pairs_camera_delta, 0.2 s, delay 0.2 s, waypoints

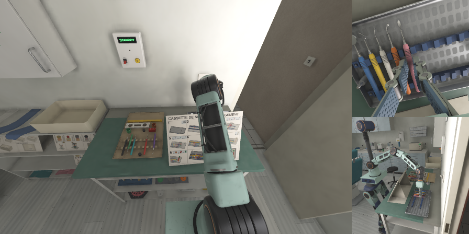R 235 4 917, 1 72 69, 100 -3 2, 13. Base. Camera 682, 0 -72 -69

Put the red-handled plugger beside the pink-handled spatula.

position x=-60 y=-22 z=-35 rotation rx=+0.0 ry=-0.4 rz=-0.4 | base forward=+0 left=+1 turn_left=+0.0
